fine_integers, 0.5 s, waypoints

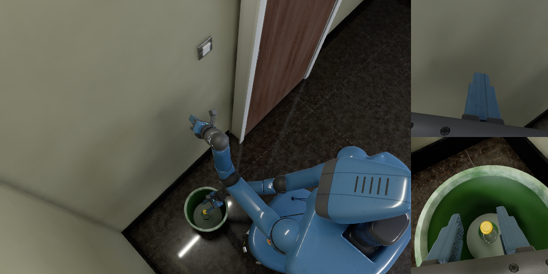R 508 288 353, 22 64 -73, 95 -32 0, 48. L 707 129 1081, 88 -13 -45, -44 -60 -67, 0. Camera 173 505 2320, 32 -26 -91, -71 -70 -5
50805,28751,35266,-20957,-15120,-8241,4794,70730,12870,108059,-21075,11597,-13840,0

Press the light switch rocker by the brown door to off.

49553,25056,39412,-20961,-15120,-8233,9362,70726,12853,108065,-21073,11598,-13840,23
